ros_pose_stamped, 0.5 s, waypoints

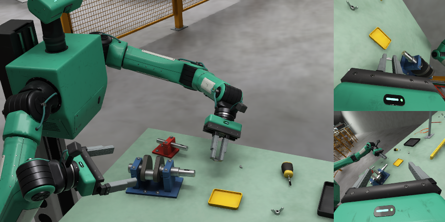R 501 -492 268, 57 77 -29, 74 -63 -24, 110. L 653 -151 84, -1 -81 -59, -84 -31 44, 17. Camera 961 -1307 918, -32 81 -48, 94 32 -9
right_pose: {position: {x: 0.5008, y: -0.4921, z: 0.2677}, orientation: {x: -0.756, y: -0.267, z: -0.494, w: 0.336}}
right_gripper: {position: 0.1100}
left_pose: {position: {x: 0.6526, y: -0.1507, z: 0.0837}, orientation: {x: 0.781, y: -0.429, z: 0.213, w: 0.401}}
left_gripper: {position: 0.0171}

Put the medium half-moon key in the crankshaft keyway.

right_pose: {position: {x: 0.5008, y: -0.4921, z: 0.2677}, orientation: {x: -0.756, y: -0.268, z: -0.494, w: 0.336}}
left_pose: {position: {x: 0.6448, y: -0.1588, z: 0.1085}, orientation: {x: 0.895, y: -0.173, z: 0.085, w: 0.402}}
left_gripper: {position: 0.0106}
